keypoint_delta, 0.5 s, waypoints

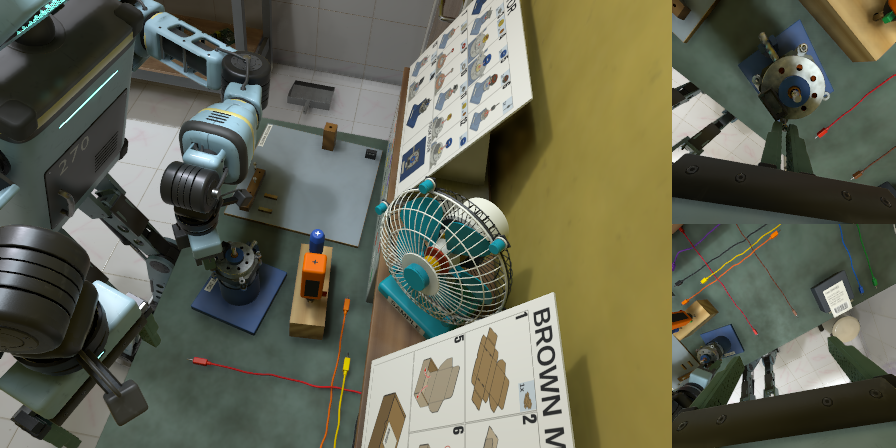R -191 519 154, 0 100 -1, -45 0 -89, 110. L -172 780 468, 1 100 -2, 38 -2 -92, 8. Base. Camera 943, 7 81 59, 100 -9 0

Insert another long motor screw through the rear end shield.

R500500500 L500520500499501504503501496
